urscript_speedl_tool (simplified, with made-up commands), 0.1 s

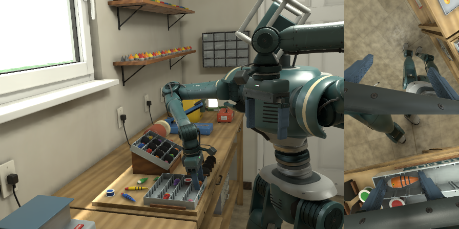R 79 559 1276, 17 98 6, -28 11 -95, 65. L 215 227 820, 0 100 0, -39 0 92, 110. Base. Camera 603, -1 22 98, 100 5 0

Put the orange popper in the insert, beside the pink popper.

right: speedl(in_tool([0.002, -0.018, -0.018, 0.42, -0.35, 0.04]), a=5)
right: rq_move(105)
left: speedl(in_tool([0.000, 0.000, 0.000, 0.00, 0.00, 0.00]), a=5)
left: rq_move(0)
set_base([0.000, 0.000, 0.00])
